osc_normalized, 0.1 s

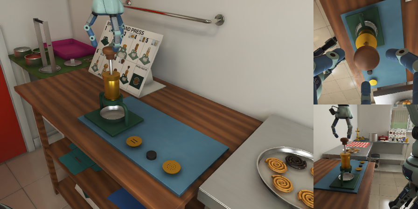R 511 76 1105, 0 1 -100, 49 -87 -1, 73, tips 0 -46 146, 38 22 147, -38 22 147. Base. Camera -71 -401 1312, 77 40 -50, 48 -88 4

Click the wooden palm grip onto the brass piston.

[-0.107, -0.016, 0.043, 0.000, 0.000, 0.000, -0.27, 0.000, 0.000, 0.000, 0.000, 0.000, 0.000, 0.000, 0.000, 0.000, 0.000, 0.000, 0.000]
